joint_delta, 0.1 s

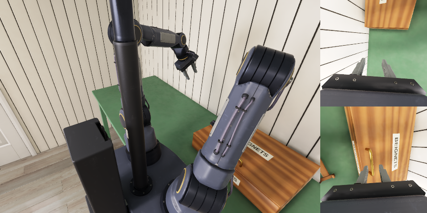R joints -38 32 -12 132 -96 24 28, 409 -84 181, 50 -1 -87, 87 -2 50, 32. L joints -89 18 -106 103 10 48 -114, 466 299 414, 50 -1 -87, -87 2 -50, 49. Torso joints 593. Base. Camera -181 -370 794, 46 70 -55, 84 -55 -1

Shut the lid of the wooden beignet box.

R498442494503608505369512 B500500500
